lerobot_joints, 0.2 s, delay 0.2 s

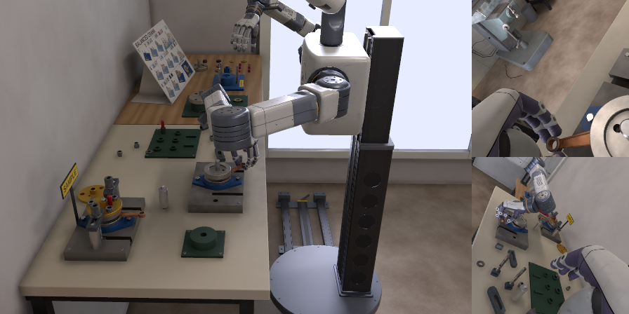R joints 129 105 -95 123 139 -81 -40, 316 -325 281, 10 29 -95, 33 89 30, 96, tips 15 -12 123, 21 106 124, 4 106 125, -13 107 122, -28 104 102. L joints 91 41 -100 122 115 -103 -124, 321 180 63, 1 -1 -100, 89 -45 1, 17, tips 15 -31 124, 24 -63 125, 6 -63 125, -10 -40 63, -21 -39 57. Torso joints 645. Camera 279 1551 842, 4 -88 -48, -100 -4 -1
{"right_j1.pos": 128.6, "right_j2.pos": 104.9, "right_j3.pos": -95.2, "right_j4.pos": 122.9, "right_j5.pos": 138.6, "right_j6.pos": -81.4, "right_j7.pos": -39.8, "right_grip.pos": 100, "right_thumb_x.pos": 15.0, "right_thumb_y.pos": -12.1, "right_thumb_z.pos": 123.1, "right_index_x.pos": 21.1, "right_index_y.pos": 105.7, "right_index_z.pos": 124.2, "right_middle_x.pos": 4.0, "right_middle_y.pos": 106.3, "right_middle_z.pos": 125.3, "right_ring_x.pos": -12.5, "right_ring_y.pos": 106.7, "right_ring_z.pos": 121.6, "right_little_x.pos": -28.1, "right_little_y.pos": 104.4, "right_little_z.pos": 102.2, "left_j1.pos": 90.8, "left_j2.pos": 40.5, "left_j3.pos": -99.8, "left_j4.pos": 122.1, "left_j5.pos": 115.4, "left_j6.pos": -102.9, "left_j7.pos": -123.9, "left_grip.pos": 17, "left_thumb_x.pos": 15.1, "left_thumb_y.pos": -31.4, "left_thumb_z.pos": 124.0, "left_index_x.pos": 23.9, "left_index_y.pos": -62.8, "left_index_z.pos": 124.8, "left_middle_x.pos": 6.4, "left_middle_y.pos": -63.1, "left_middle_z.pos": 124.8, "left_ring_x.pos": -9.6, "left_ring_y.pos": -40.3, "left_ring_z.pos": 63.4, "left_little_x.pos": -20.9, "left_little_y.pos": -39.0, "left_little_z.pos": 57.2, "t1.pos": 645.2}

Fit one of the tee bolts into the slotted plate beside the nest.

{"right_j1.pos": 128.3, "right_j2.pos": 104.7, "right_j3.pos": -94.6, "right_j4.pos": 122.7, "right_j5.pos": 138.8, "right_j6.pos": -81.4, "right_j7.pos": -39.6, "right_grip.pos": 100, "right_thumb_x.pos": 14.9, "right_thumb_y.pos": -12.0, "right_thumb_z.pos": 123.1, "right_index_x.pos": 21.1, "right_index_y.pos": 105.6, "right_index_z.pos": 124.3, "right_middle_x.pos": 3.9, "right_middle_y.pos": 106.3, "right_middle_z.pos": 125.3, "right_ring_x.pos": -12.6, "right_ring_y.pos": 106.7, "right_ring_z.pos": 121.6, "right_little_x.pos": -28.1, "right_little_y.pos": 104.3, "right_little_z.pos": 102.2, "left_j1.pos": 100.7, "left_j2.pos": 40.2, "left_j3.pos": -110.9, "left_j4.pos": 130.8, "left_j5.pos": 111.2, "left_j6.pos": -102.6, "left_j7.pos": -139.4, "left_grip.pos": 20, "left_thumb_x.pos": 15.1, "left_thumb_y.pos": -30.3, "left_thumb_z.pos": 124.4, "left_index_x.pos": 23.9, "left_index_y.pos": -63.3, "left_index_z.pos": 125.3, "left_middle_x.pos": 6.3, "left_middle_y.pos": -63.5, "left_middle_z.pos": 124.8, "left_ring_x.pos": -9.6, "left_ring_y.pos": -40.3, "left_ring_z.pos": 65.6, "left_little_x.pos": -21.1, "left_little_y.pos": -39.0, "left_little_z.pos": 59.4, "t1.pos": 642.9}
